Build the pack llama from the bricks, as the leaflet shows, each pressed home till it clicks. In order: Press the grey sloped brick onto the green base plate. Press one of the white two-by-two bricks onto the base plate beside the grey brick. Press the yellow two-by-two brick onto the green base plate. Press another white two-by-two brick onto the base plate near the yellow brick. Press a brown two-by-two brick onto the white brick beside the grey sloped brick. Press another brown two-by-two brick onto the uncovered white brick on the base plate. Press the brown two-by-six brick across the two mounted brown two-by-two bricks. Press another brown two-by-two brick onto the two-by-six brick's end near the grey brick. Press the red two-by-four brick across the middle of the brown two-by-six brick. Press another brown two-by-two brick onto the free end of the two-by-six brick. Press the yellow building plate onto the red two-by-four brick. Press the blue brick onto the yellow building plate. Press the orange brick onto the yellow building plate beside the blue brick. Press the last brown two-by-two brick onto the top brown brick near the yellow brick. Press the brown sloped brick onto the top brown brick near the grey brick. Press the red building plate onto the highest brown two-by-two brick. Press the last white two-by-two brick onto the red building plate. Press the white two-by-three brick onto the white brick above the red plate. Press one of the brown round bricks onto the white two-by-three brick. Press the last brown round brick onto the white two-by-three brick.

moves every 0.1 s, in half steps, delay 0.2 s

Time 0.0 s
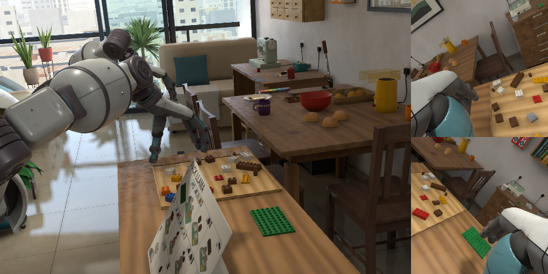C518 R473601547500600499587500550119t521486652i530630654m506630655e403555428 L448594674500600500414501449119t522514652i530370654m506370654e337591716

hold
E490501
E465504
E431507
E401510
E386512
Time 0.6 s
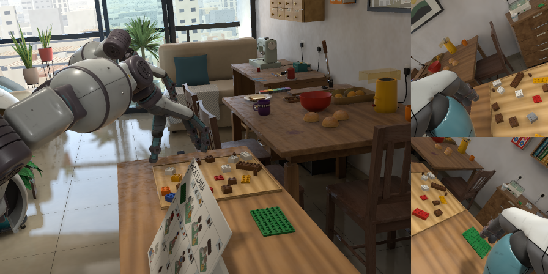C518 R473601547500600499587500550119t521486652i530630654m506630655e403555428 L448594674500600500414501449119t522514652i530370654m506370654e337591716

E390511
E415509
hold
hold
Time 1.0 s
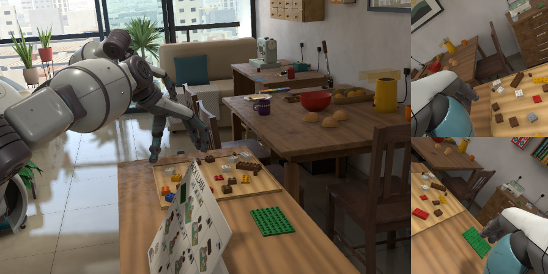C518 R473601547500600499587500550119t521486652i530630654m506630655e403555428 L448594674500600500414501449119t522514652i530370654m506370654e337591716

hold
hold
hold
hold
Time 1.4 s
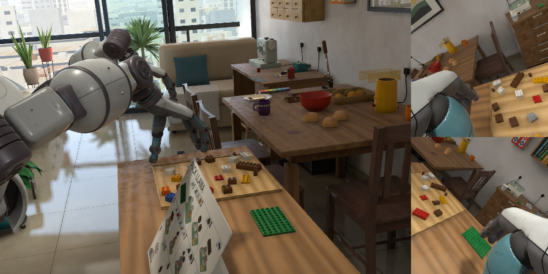C518 R473601547500600499587500550119t521486652i530630654m506630655e403555428 L448594674500600500414501449119t522514652i530370654m506370654e337591716

hold
R500498500 L500498500
R500492500e499494498 L500490500e508508499
R497480499e499484498 L497480499e516510496
R497470499e497472499 L499470498e517504495
R499460498e496462500 L499460498e516494491
R500452500e494456500 L500452500e518486491
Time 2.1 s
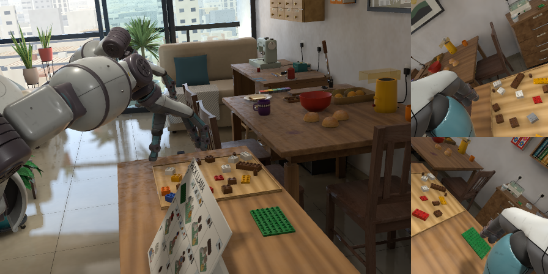C518 R473599547500600499587500550119t521486652i530630654m506630655e403553428 L448592674501600500414501449119t522514652i530370654m506370654e339592715

R500450500e494456502 L498452501502500499500e515482490
R500460500e496460500 L500460500e510480492
R500464500e496460500 L500464500e508478493
R500462500e496460500 L500462500e508476493
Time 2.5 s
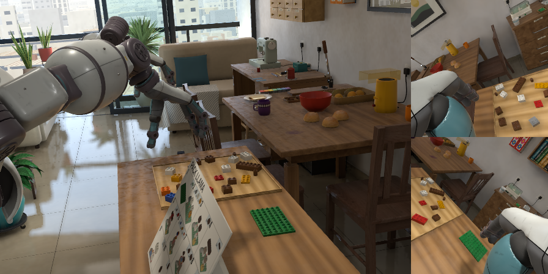C518 R473589547500600499587500550119t521486652i530630654m506630655e402545428 L448582674501600500414501449119t522514652i530370654m506370654e342589713

R500460500e496460500 L500460500e508474493
R500462500501500497500e496462500 L500462500e506474493
R500464500e497462499 L500464500e506474493
R500460500e496458500 L500460500e506472493
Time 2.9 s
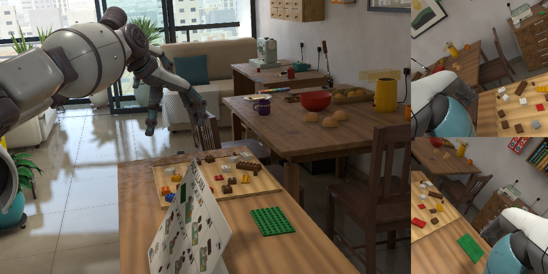C518 R473581547500600499587500550119t521486652i530630654m506630655e401536428 L448574674501600501414501449119t522514652i530370654m506370654e344584712

R500458500e496456501 L500458500e504468494
R500456500e496456501 L500456500e505468491
R500458500e496456501 L500458500e505470491
R500456500e496454501 L500456500e505468491
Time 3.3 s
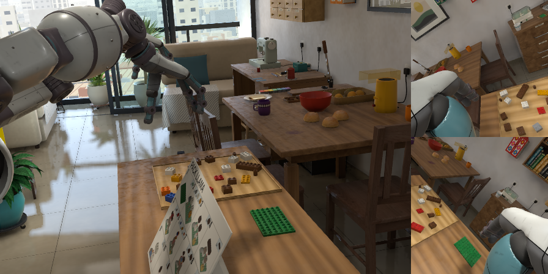C518 R473573547501600500587499550119t521486652i530630654m506630655e400527428 L448565674501600501414501449119t522514652i530370654m506370654e345578710

R500456500e496452501 L500456500e505466491
R500454500e496452501 L500452500e503464492
R499456498e494452502 L500456500e503466492
R499456498e494454502 L500458500e503466492
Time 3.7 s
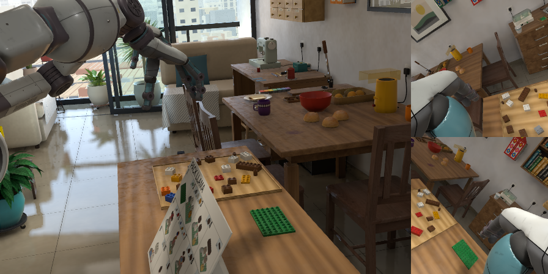C518 R473565547501600500587499550119t521486652i530630654m506630655e400518429 L447557674501600501414501449119t522514652i530370654m506370654e346571709

R500458500e496454501 L500460500e503468492
R500458500e496452501 L500458500e503468490
R500456500e496450501 L500456500e503466490
R500458500e496450501 L500458500e502468488
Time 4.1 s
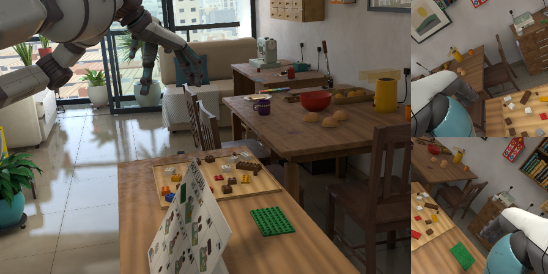C518 R472554547501600500587499550119t521486652i530630654m506630655e399508429 L447547674501600501414501449119t522514652i530370654m506370654e347564707

R500462500e494448502 L500462500e502470488
R502468499e496448501 L502468499e502474488
R503476501e499452503 L503478501e499480487
R503488501501500502500e501468504 L504490500e504496490
